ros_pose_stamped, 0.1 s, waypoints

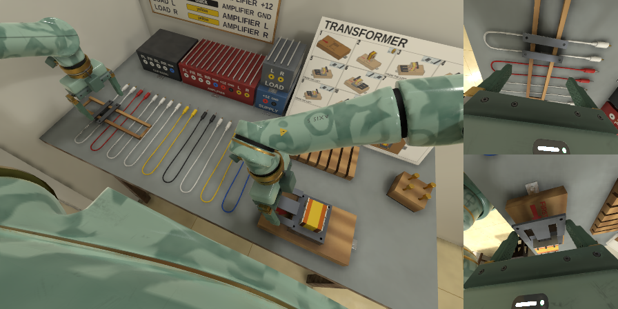R 327 -8 83, 1 -42 -91, 100 1 0, 96. L 392 596 75, 0 -1 -100, 99 -12 0, 110. Base. Head 25 60. Camera 127 29 576, 46 22 -86, 43 -90 0
right_pose: {position: {x: 0.3274, y: -0.0077, z: 0.0828}, orientation: {x: 0.688, y: 0.693, z: -0.150, w: 0.153}}
right_gripper: {position: 0.0957}
left_pose: {position: {x: 0.3915, y: 0.5961, z: 0.0746}, orientation: {x: 0.747, y: 0.664, z: -0.004, w: 0.006}}
left_gripper: {position: 0.1100}
base: {forward: 0.0000, left: 0.0000, turn_left: 0.000}
head: {pan: 0.442, tilt: 1.039}

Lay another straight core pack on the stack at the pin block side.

right_pose: {position: {x: 0.3267, y: -0.0077, z: 0.0834}, orientation: {x: 0.688, y: 0.694, z: -0.150, w: 0.151}}
right_gripper: {position: 0.0850}
left_pose: {position: {x: 0.3950, y: 0.6239, z: 0.0508}, orientation: {x: 0.727, y: 0.687, z: 0.003, w: -0.002}}
base: {forward: 0.0000, left: 0.0005, turn_left: 0.000}
head: {pan: 0.444, tilt: 1.037}
